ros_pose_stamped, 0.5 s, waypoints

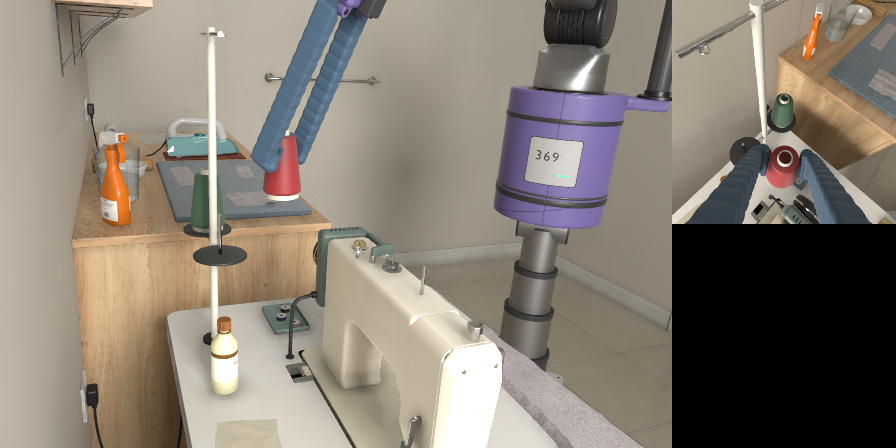R 821 -400 373, -9 -43 -90, -99 16 2, 52. Camera 1633 52 550, -88 -37 -31, -41 91 5
pose: {position: {x: 0.8205, y: -0.3997, z: 0.3731}, orientation: {x: 0.632, y: -0.741, z: 0.138, w: 0.180}}
gripper: {position: 0.0516}

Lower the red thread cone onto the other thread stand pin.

pose: {position: {x: 0.9058, y: -0.4662, z: 0.3655}, orientation: {x: 0.643, y: -0.730, z: 0.152, w: 0.175}}
gripper: {position: 0.0420}
